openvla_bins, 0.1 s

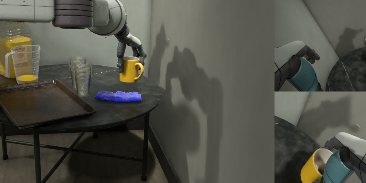R -34 -109 1762, -3 94 34, 69 -22 69, 74, tips 21 9 154, 29 104 155, 6 103 154. L -429 -479 1718, 7 90 43, -72 34 -61, 119, tips 21 14 152, 30 -130 154, 6 -130 154. Camera 1001, 4 -94 -34

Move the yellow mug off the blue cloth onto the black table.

128 129 132 128 128 128 127 128 128 128 128 128 128 128 128 128 128 128 128 128 128 128 255 128 128 128 128 128 128 128 128 128
